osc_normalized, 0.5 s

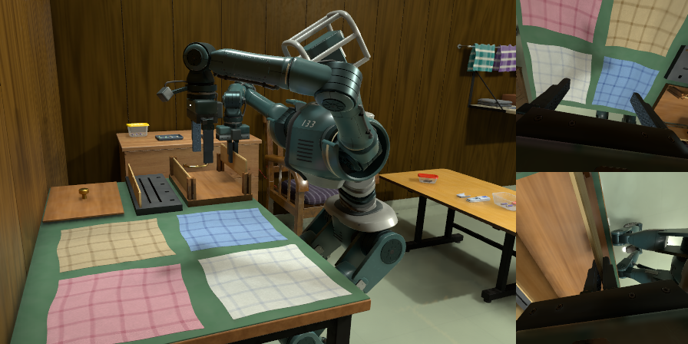R 269 -232 104, 0 0 -100, -100 -3 0, 5. L 483 251 246, 0 0 -100, 0 -100 0, 110. Base. Camera 684 1186 458, -33 -91 -26, -94 33 2

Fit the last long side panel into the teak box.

[0.000, -0.001, -0.078, 0.000, 0.000, 0.000, 0.99, 0.000, 0.000, 0.000, 0.000, 0.000, 0.000, -1.00, 0.000, 0.000, 0.000]
